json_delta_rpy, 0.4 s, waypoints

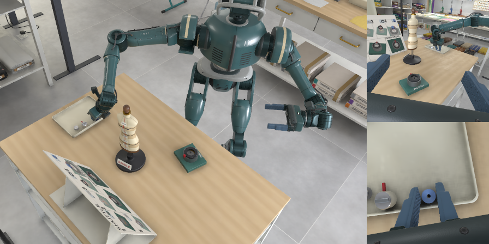R 373 -590 26, -26 -42 -87, -85 53 0, 25. L 466 164 285, 3 -100 -7, -99 -2 -13, 110. Base. Camera 1412 -119 1242, -66 -4 -75, -13 99 7

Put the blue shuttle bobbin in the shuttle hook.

{"right": {"position": {"x": 0.3, "y": 2.5, "z": 11.0}, "rotation": {"roll": -0.2, "pitch": 0.3, "yaw": 0.3}, "grip": 0.13}, "left": {"position": {"x": -0.1, "y": 0.0, "z": 0.1}}, "base": {"forward": 0.0, "left": -0.1, "turn_left": 0.0}}
